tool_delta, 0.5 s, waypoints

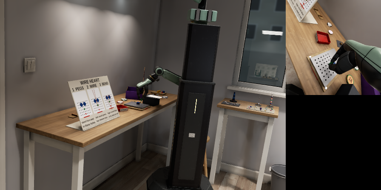R 33 498 2278, 1 100 1, -100 1 -7, 0, tips 20 43 148, 22 68 150, 8 54 76, -13 52 67. Base. Camera 581, 2 20 98, 100 -9 0

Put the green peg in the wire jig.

R502502524499501500500t502514495i503486495m500500500r500500500 B500500500
